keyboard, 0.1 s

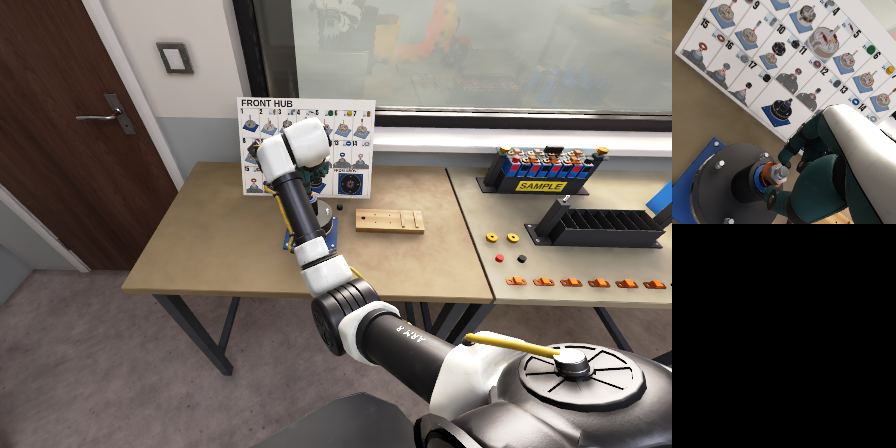R -69 482 576, 0 100 0, -5 0 100, 15, tips 15 26 124, 15 68 125, 7 43 74, -10 40 66, -22 39 59. Base. Head -27 46. Camera 653, 0 73 69, 100 0 0

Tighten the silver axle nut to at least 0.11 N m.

> q12
